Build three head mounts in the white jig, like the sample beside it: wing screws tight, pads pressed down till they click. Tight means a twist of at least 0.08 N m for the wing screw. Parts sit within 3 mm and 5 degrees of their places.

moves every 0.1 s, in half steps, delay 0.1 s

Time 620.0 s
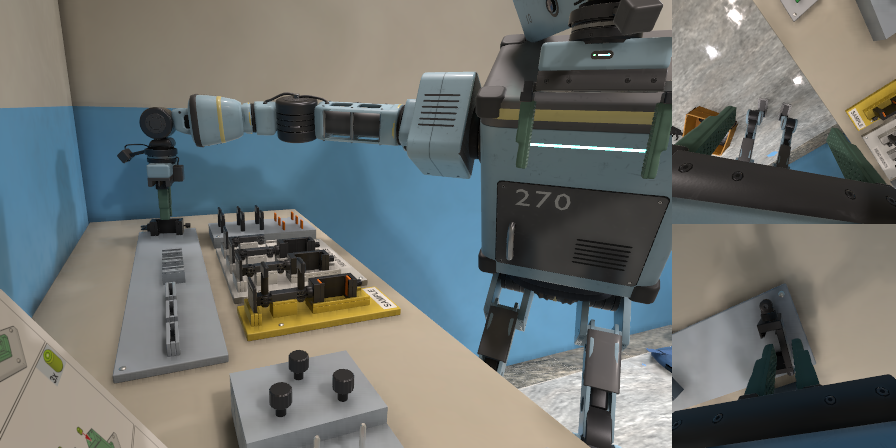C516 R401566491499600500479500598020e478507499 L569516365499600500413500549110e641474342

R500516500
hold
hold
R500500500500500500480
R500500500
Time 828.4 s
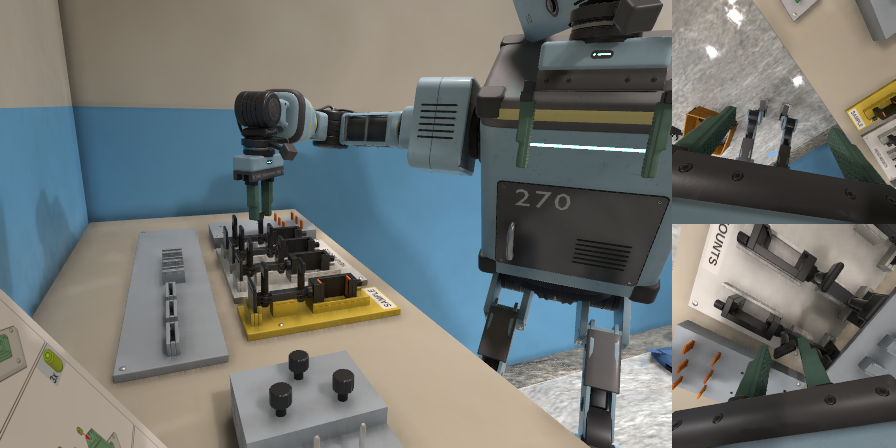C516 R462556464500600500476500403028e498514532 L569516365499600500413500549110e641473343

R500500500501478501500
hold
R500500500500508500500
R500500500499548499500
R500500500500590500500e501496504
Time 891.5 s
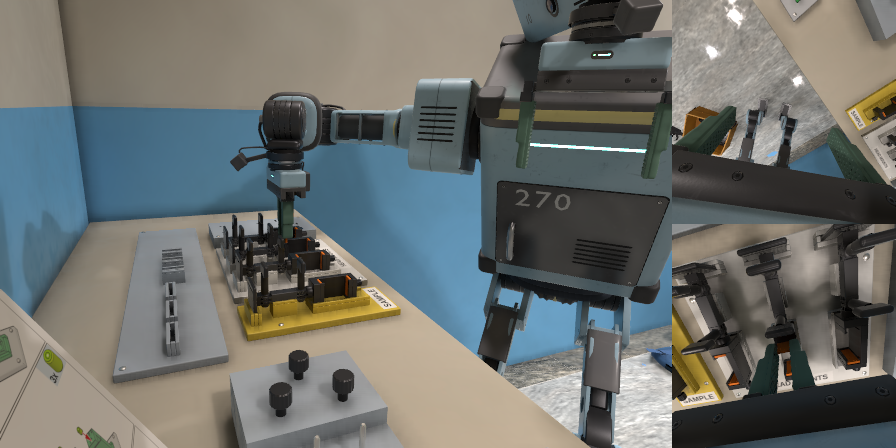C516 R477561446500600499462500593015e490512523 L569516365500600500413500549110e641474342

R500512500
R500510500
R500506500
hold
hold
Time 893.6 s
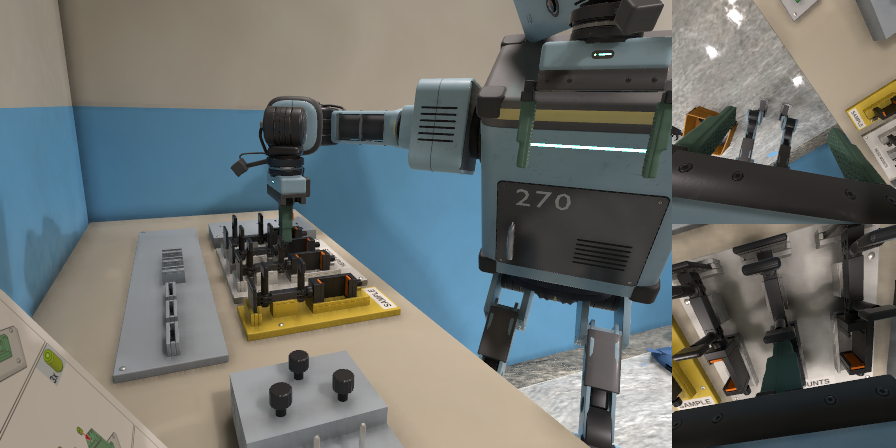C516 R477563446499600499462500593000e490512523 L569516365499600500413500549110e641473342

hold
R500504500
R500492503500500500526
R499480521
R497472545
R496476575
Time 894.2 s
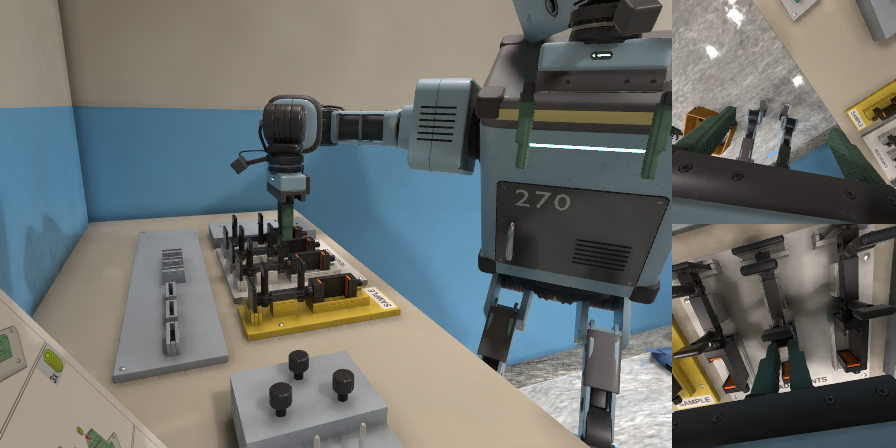C516 R477561449499600500462500593025e493513527 L569516365500600500413500549110e641474342

R495484596
R495490605
R495492607
R493496606
R493500606
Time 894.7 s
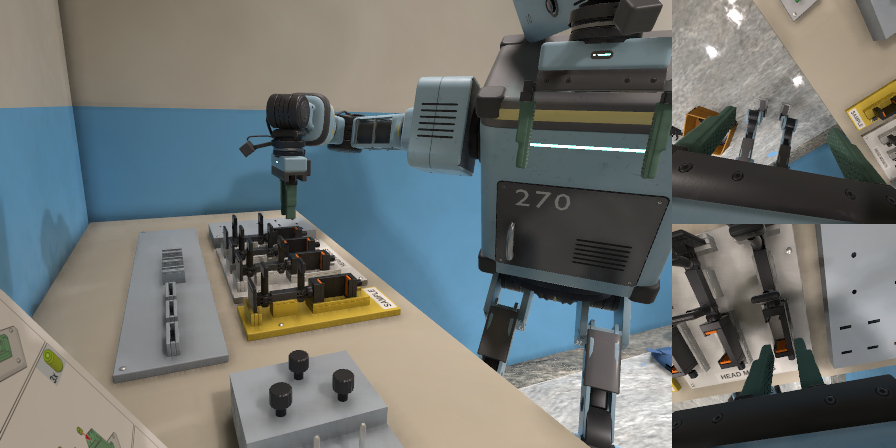C516 R475557473499600499462501592026e510518542 L569516365499600500413500549110e641474342

R493502606
R493504606
R495508607503502500500
R495514602
R496522583
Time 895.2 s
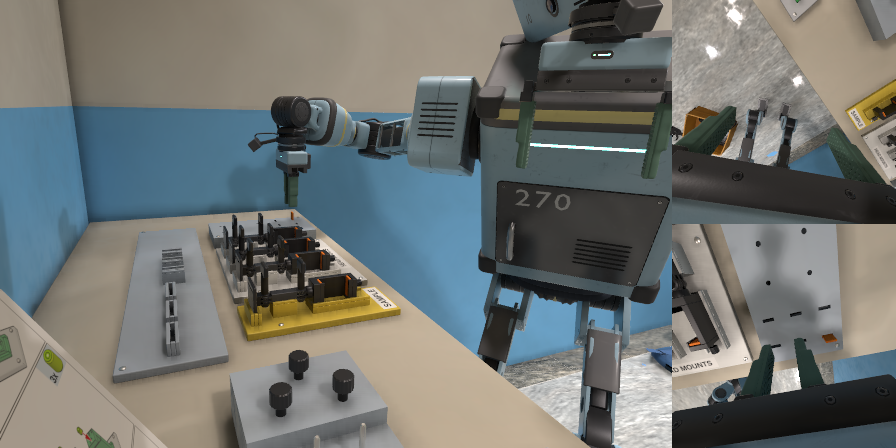C516 R474558503500600499463501593026e531523552 L569516365499600500413500549110e641474342

R496526564
R497520534
R499512510
hold
hold
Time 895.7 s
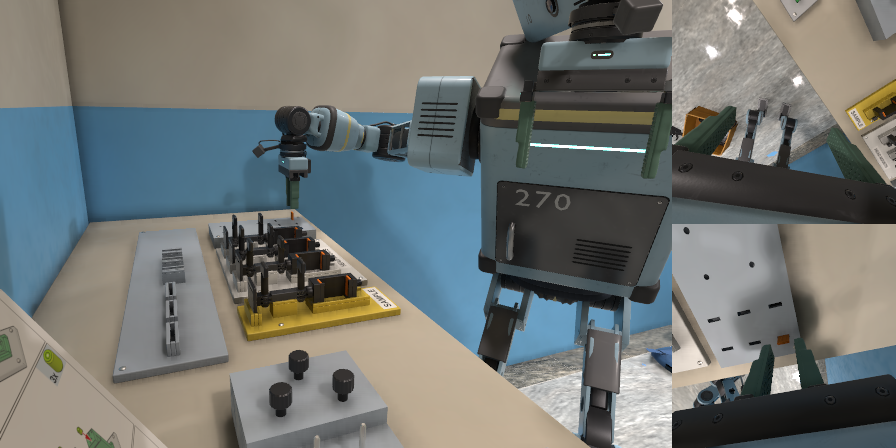C516 R473564517500600500463500593026e540524554 L569516365499600500413500549110e641474342

hold
R499508499
R499516499
R499520499
R500518500
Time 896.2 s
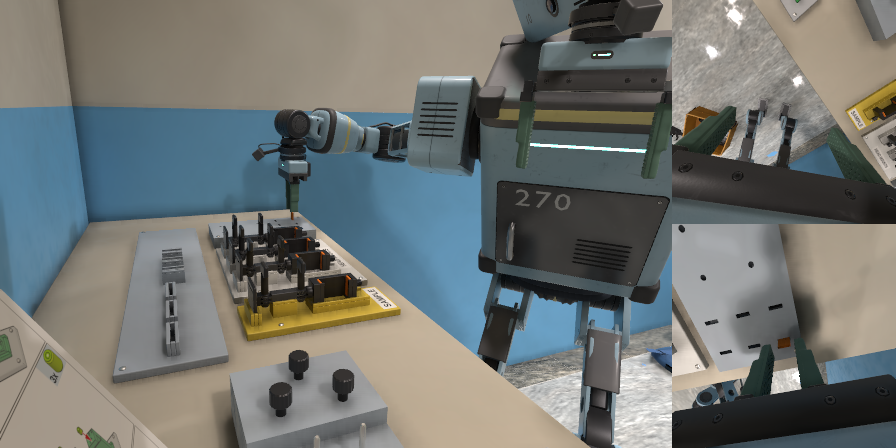C516 R473566517500600500463500593026e540525554 L569516365500600500413500549110e641473342

R500512500
R500506500
R500504500
hold
hold
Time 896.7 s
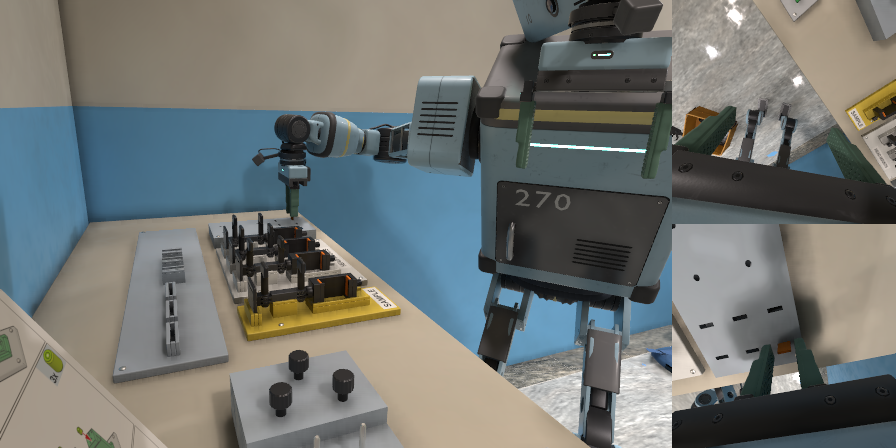C516 R473568517500600500463500593026e540526554 L569516365500600500413500549110e641473342

R500498500500500500474
hold
R500500500
hold
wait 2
R500482500
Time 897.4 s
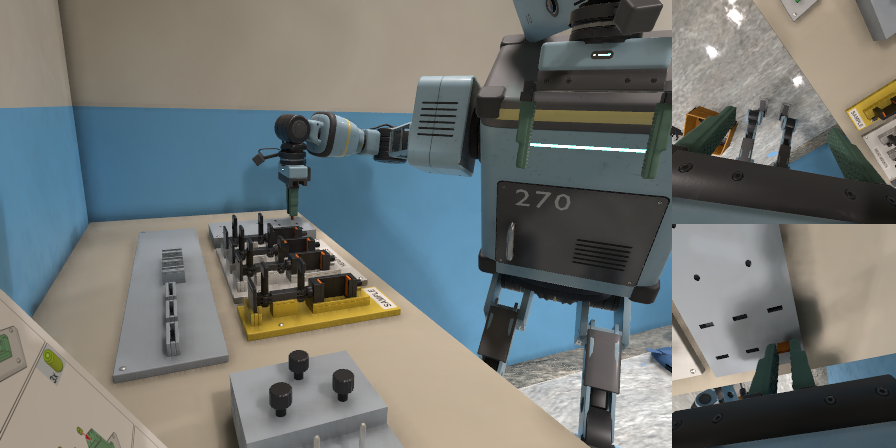C516 R473568517500600500463500593015e540526554 L569516365500600500413500549110e641474342

R500464497
R499460482
R496464462
R496468436
R494472418e441482483
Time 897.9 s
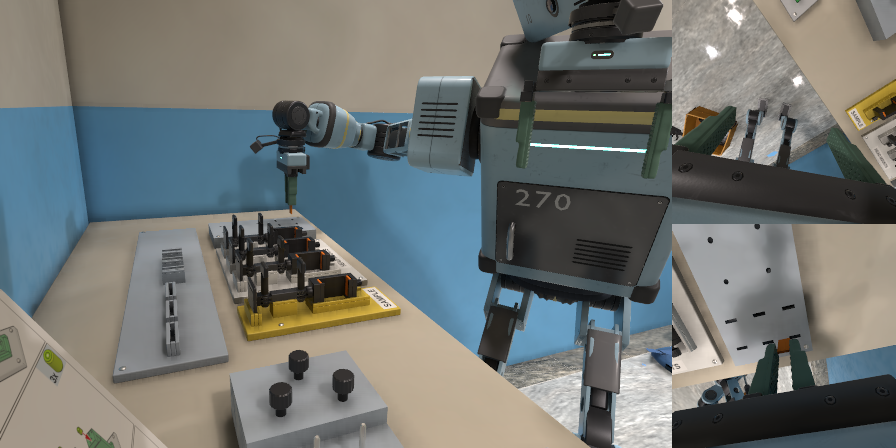C516 R472559511500600500463500593015e536523554 L569516365500600500413500549110e641473342

R493476408
R491480407
R493484405
R493488405
R493492405
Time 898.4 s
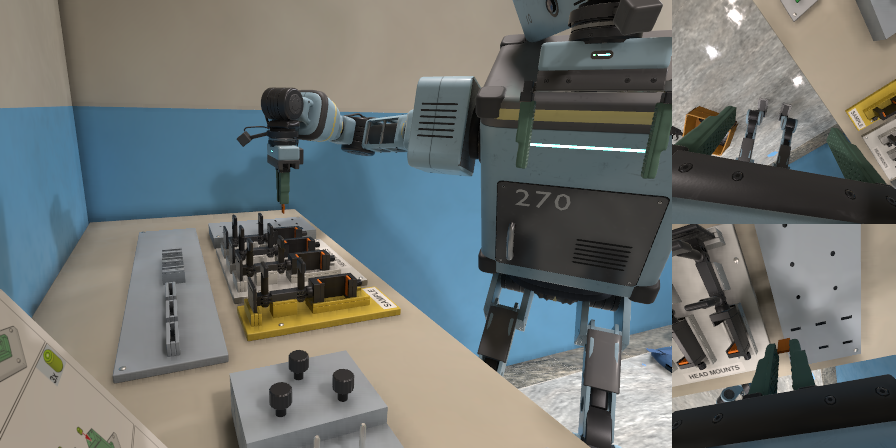C516 R470553485500600500463499593015e517519547 L569516365500600500413500549110e641473342

R493498408
R494508426497502500500
R497516449
R499514476
R499510493
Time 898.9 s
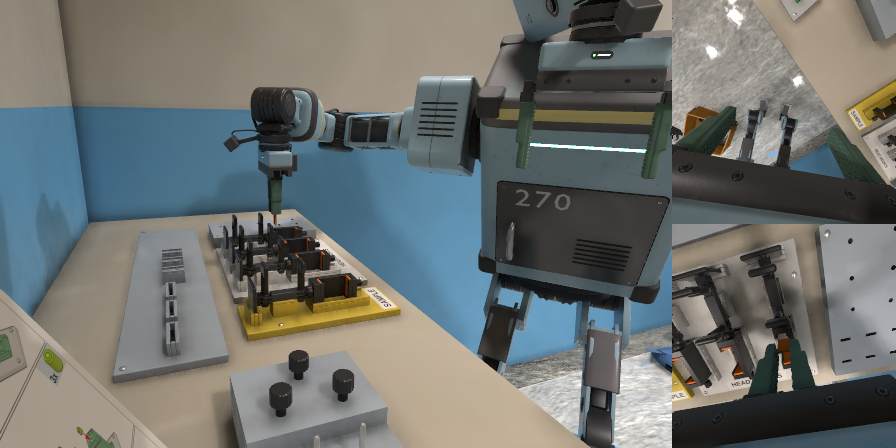C516 R469555466500600500464500593015e501516535 L569516365500600500413500549110e641473342

hold
hold
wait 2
R500504500
R500508500e500492500
R500510500
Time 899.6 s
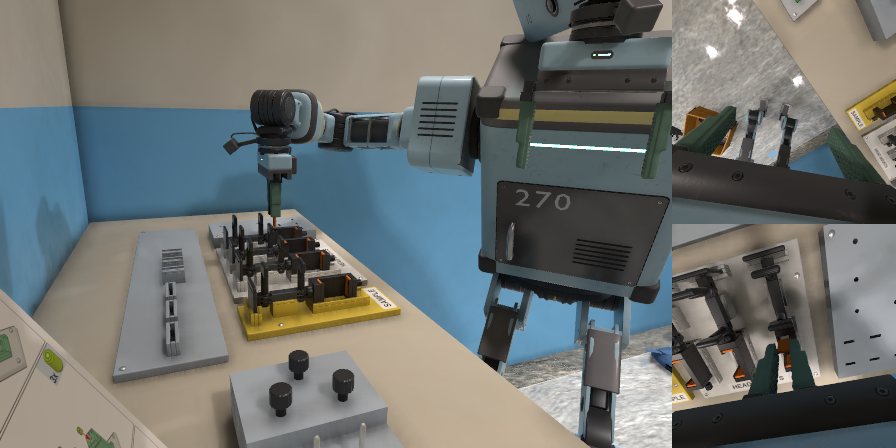C516 R469556465500600499464500593015e501516535 L569516365500600500413500549110e641473342

R500510500
R500510500
R500510500
R500510500
R500512500
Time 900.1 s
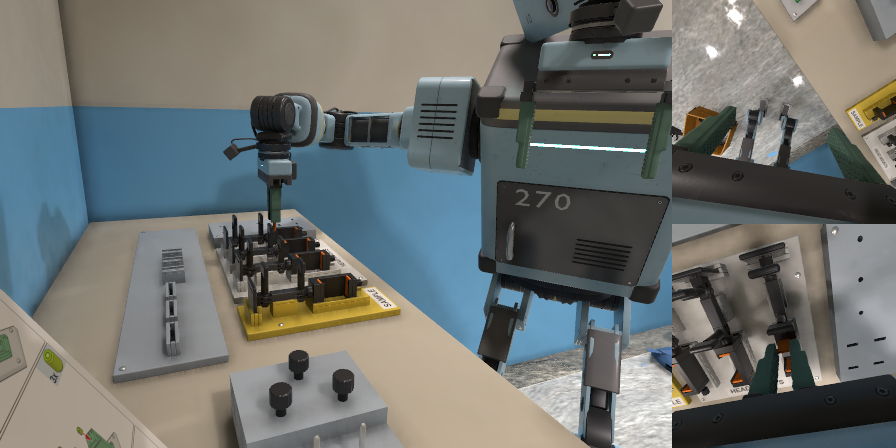C516 R469559465500600499464500593015e501516535 L569516365500600500413500549110e641473342

R500512500
R500510500
R500510500
R500512500
R500510500
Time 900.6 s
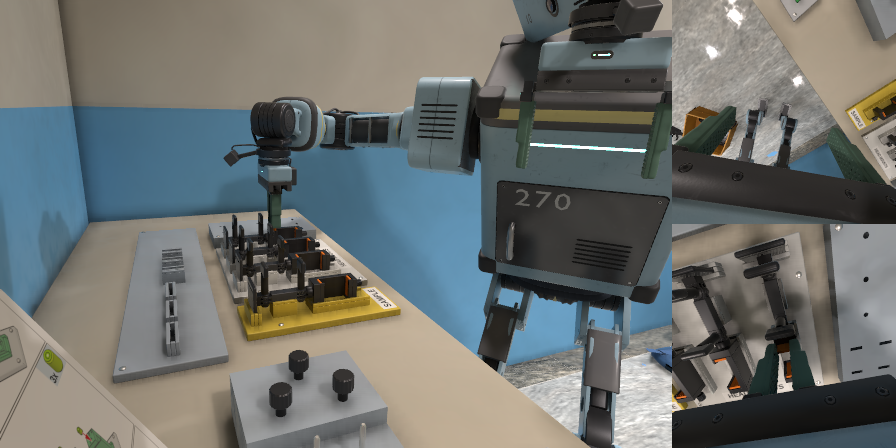C516 R469562465500600499464500593015e502516536 L569516365500600500413500549110e641473342

R500506500
hold
hold
hold
R500500500500500500510
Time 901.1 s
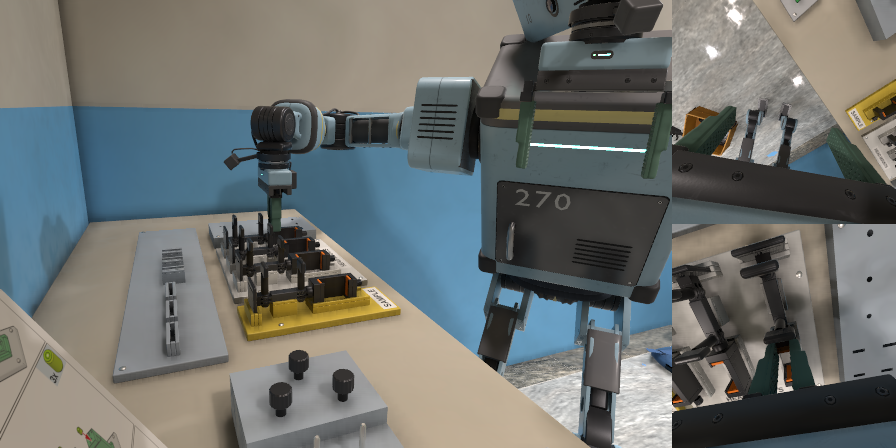C516 R469563465500600499464500593015e502516536 L569516365500600500413500549110e641473342

R500500500500500500507
hold
hold
R500498500
R500494500
R500494500500500500478
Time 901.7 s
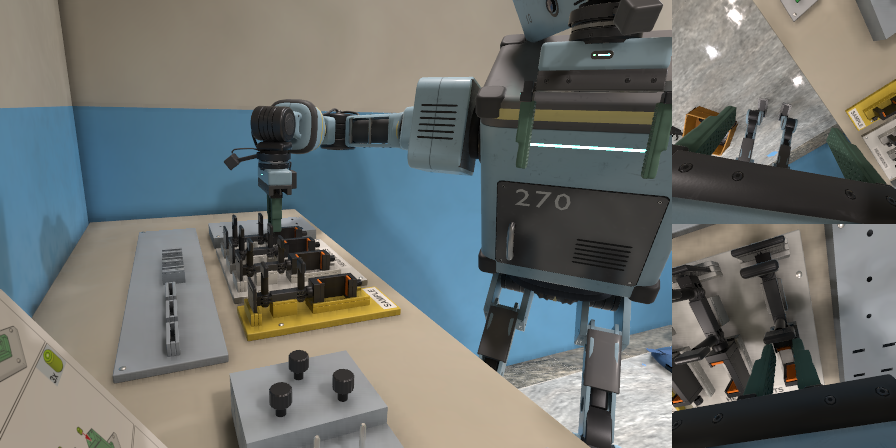C516 R469563465500600500464500593022e502516536 L569516365500600500413500549110e641473342

hold
hold
hold
R500502500
R500504500
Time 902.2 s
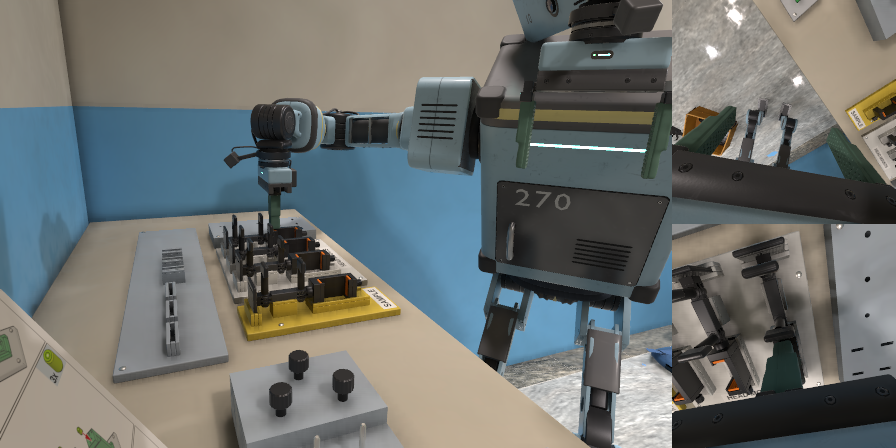C516 R469562465500600499464500593000e502516536 L569516365500600500413500549110e641473342

R500510500
R500514500
R500514500
hold
hold
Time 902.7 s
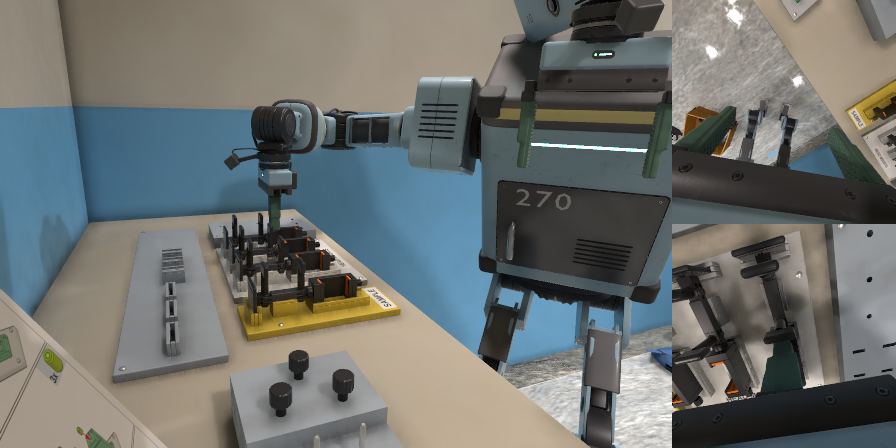C516 R469563465499600500464500593000e502516536 L569516365499600500413500549110e641473342

R500502500
R503488500500500500540
R510462496500500500540
R520436494500500500540
R530418490500498500540e489492492
R538406487500500500540
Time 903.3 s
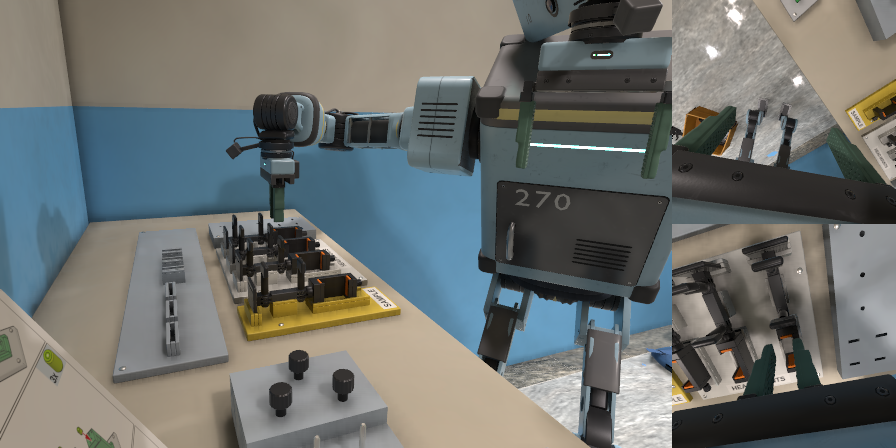C516 R471556465499600500464500593029e501516535 L569516365500600500413500549110e641473342

R542402486501500499540
R542404486501500499540e472476472 Le500500500
R538418487500498500538e482456482 Le500500500
R534438489e491452489
R521470493501500499500e494470492
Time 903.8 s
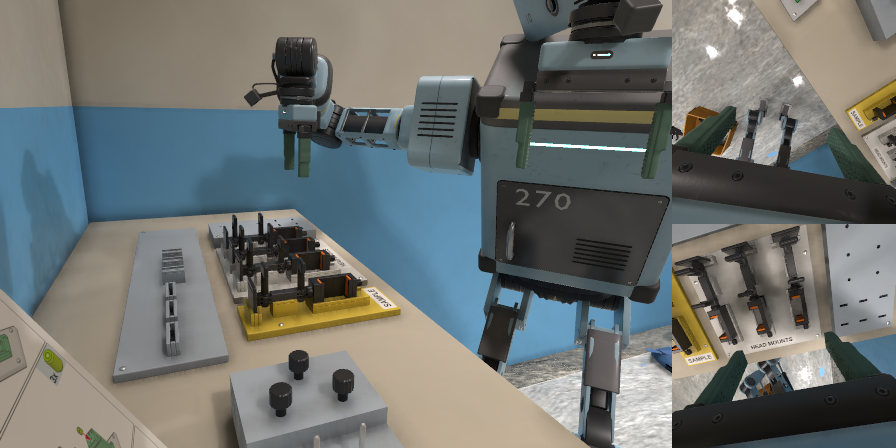C516 R482530461499600499463500593101e496510530 L569516365500600500413500549110e641473342

R507496499
hold
hold
hold
hold
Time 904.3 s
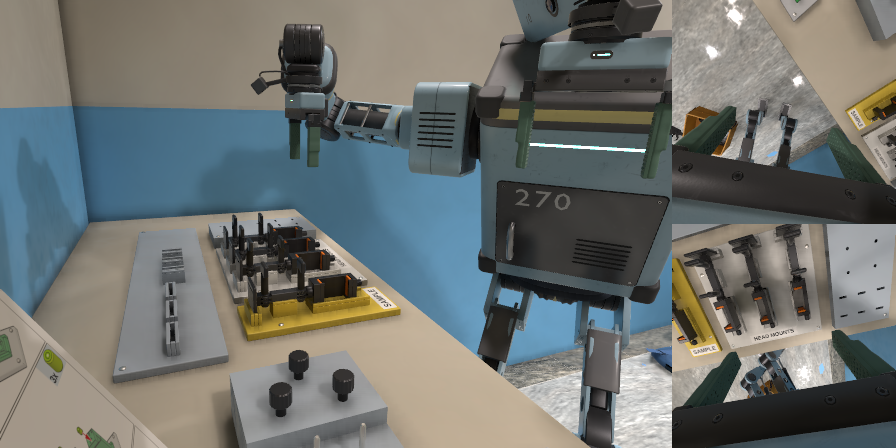C516 R485527461500600500463500593110e495506529 L569516365500600500413500549110e641473342

hold
hold
hold
hold
hold
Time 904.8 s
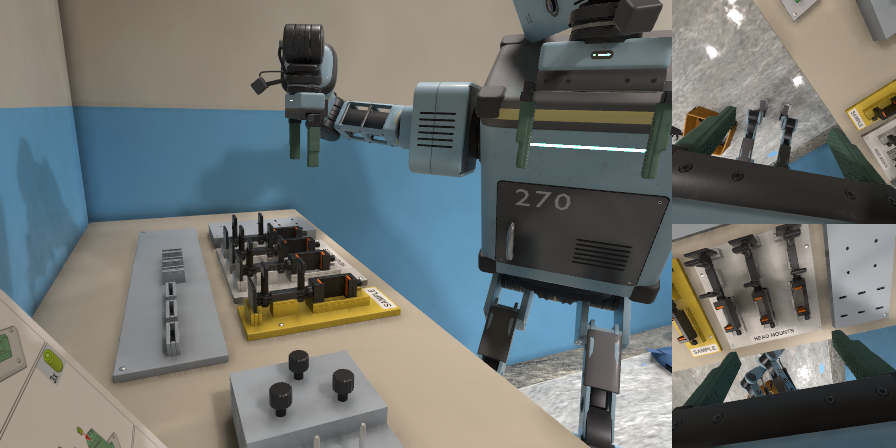C516 R485527461500600500463500593110e495507529 L569516365500600500413500549110e641473342

hold
hold
hold
hold
hold
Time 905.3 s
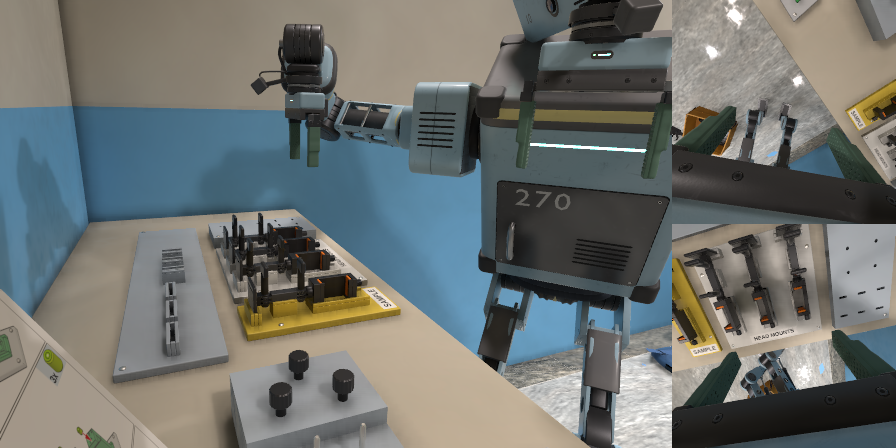C516 R485527461500600500463500593110e495507529 L569516365500600500413500549110e641473342

done
